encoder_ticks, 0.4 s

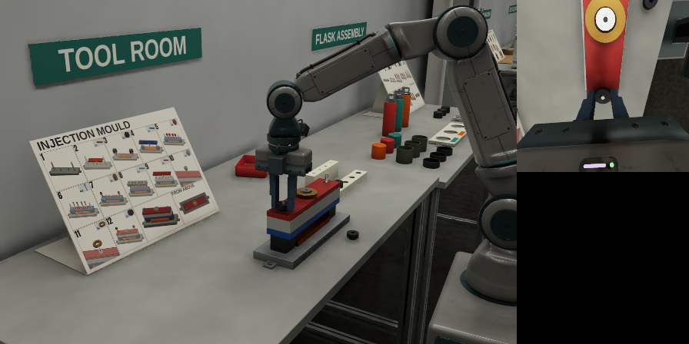R joints 5 18 28 102 -9 62 114, 501 150 128, -1 1 -100, -100 -4 1, 25. Torso joints 430. Base. Camera 48 1138 566, 44 -84 -32, -89 -46 0
2104,2250,2371,3213,1951,2758,3348,25,430,0,0,2048

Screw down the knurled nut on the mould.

2006,2238,2247,3216,1993,2750,3922,22,429,0,0,2048
